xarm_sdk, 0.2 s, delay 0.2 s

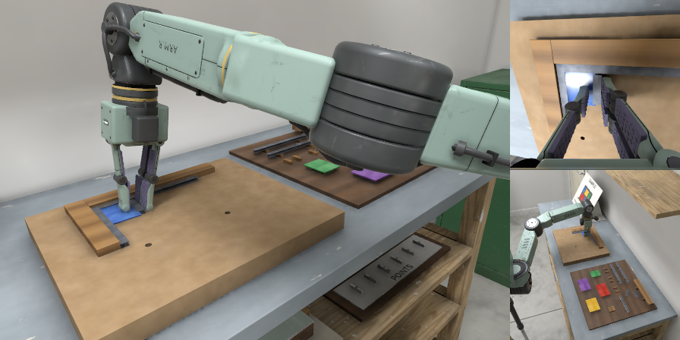R 707 421 53, 0 17 -99, 1 -99 -17, 18. Base. Camera 174 593 313, 73 -57 -39, -62 -78 -3
arm.set_servo_cartesian([707.2, 420.8, 53.4, -170.2, -0.2, 0.5])
arm.set_gripper_position(127)
base.move(0.0, 0.0, 0.0)

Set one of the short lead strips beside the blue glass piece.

arm.set_servo_cartesian([707.4, 425.5, 53.3, -170.1, -0.3, 0.5])
base.move(-0.1, 0.1, 0.0)
